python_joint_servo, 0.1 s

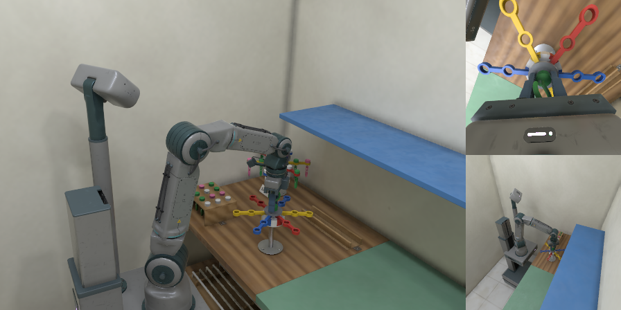R joints 32 5 43 107 -4 70 58, 460 57 171, 0 0 -100, 72 69 0, 29. Torso joints 376. Base. Camera -287 -1035 934, 43 81 -40, 89 -46 3
arm.servo_j([0.556, 0.095, 0.742, 1.862, -0.064, 1.214, 1.013])
arm.gripper.move(0.029)
torso.move(0.376)
base.move(0.000, 0.000, 0.000)

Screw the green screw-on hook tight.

arm.servo_j([0.508, 0.097, 0.687, 1.856, -0.060, 1.213, 1.519])
arm.gripper.move(0.000)
